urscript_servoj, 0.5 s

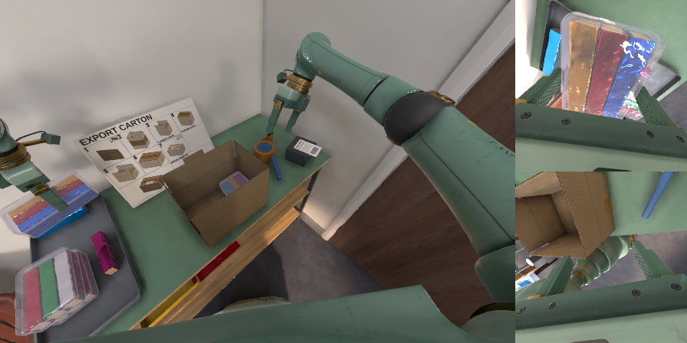R joints 90 19 -74 48 145 -122 38, 575 -135 300, -23 37 -90, 51 -74 -43, 90. L joints 92 72 -93 84 120 -110 8, 445 519 234, -10 10 -99, -64 -77 -2, 107. Torso joints 381. Base. Head -7 50. Camera 128 -9 633, 64 -8 -77, -12 -99 0
servoj([1.5632, 0.3376, -1.2963, 0.8434, 2.5223, -2.1210, 0.6704]) # right
rq_move(47) # right
servoj([1.5996, 1.2485, -1.6226, 1.4589, 2.1018, -1.9187, 0.1451]) # left
rq_move(7) # left
set_torso([0.381])
set_base([0.000, 0.000, 0.0000])
set_head([-0.1209, 0.8725])

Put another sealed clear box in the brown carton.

servoj([1.5632, 0.3390, -1.2960, 0.8458, 2.5217, -2.1201, 0.6709]) # right
servoj([1.7998, 1.1253, -1.7067, 1.7263, 2.3684, -2.0660, 1.0905]) # left
rq_move(24) # left
set_base([0.000, 0.000, 0.0005])
set_head([-0.1183, 0.8720])
